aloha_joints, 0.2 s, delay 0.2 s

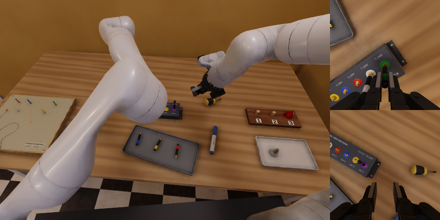R joints 19 9 0 115 -1 28 2, 500 -170 193, 44 17 -88, 35 -94 0, 27. L joints 57 57 74 77 -54 84 -122, 570 107 99, 0 0 -100, 69 72 0, 9. Camera 50 -4 670, 61 -4 -79, -7 -100 0
[0.986, 1.002, 1.289, 1.344, -0.951, 1.461, -2.134, 0.10, 0.330, 0.151, -0.008, 2.011, -0.025, 0.493, 0.041, 0.31]

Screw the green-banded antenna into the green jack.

[0.951, 0.938, 1.159, 1.344, -0.851, 1.388, -1.980, 0.07, 0.329, 0.151, -0.008, 2.011, -0.025, 0.493, 0.041, 0.31]
